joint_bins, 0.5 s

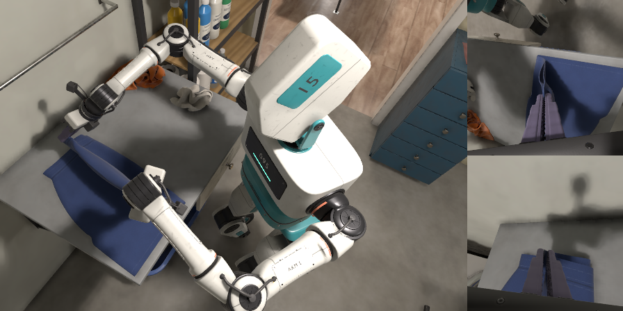R joints 111 60 -119 91 -116 55 -79, 641 -442 277, 61 -23 -76, -72 -56 -41, 8. L joints 92 10 -68 78 -77 94 33, 446 -70 370, -13 -38 -92, 60 71 -38, 3. Torso joints 336. Base. Camera 505 339 1201, -33 -45 -83, -89 44 12

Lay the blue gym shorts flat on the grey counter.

117 111 131 108 139 124 129 14 118 135 122 113 122 125 116 0 128 128 128 128
